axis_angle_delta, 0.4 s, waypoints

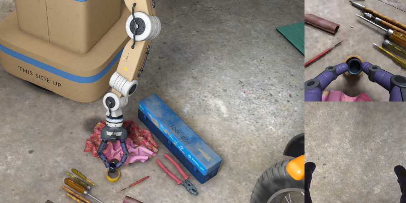R 561 -280 358, 0 0 -100, 0 100 0, 126, tips 0 -74 146, 0 74 147. L 487 472 69, 45 23 -86, 46 -89 0, 20, tips 0 17 145, 0 -19 146. Camera 1317 871 1343, -66 -23 -71, -42 90 10

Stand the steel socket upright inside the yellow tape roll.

right position: 0.0 0.0 0.0; thumb: 0.0 0.0 0.0; index: 0.0 0.0 0.0
left position: 0.0 0.0 -0.7; rotation: -0.12 0.00 -0.99 0.7; gripper: 0.5; thumb: 0.0 -1.1 -0.4; index: 0.0 1.7 -0.7
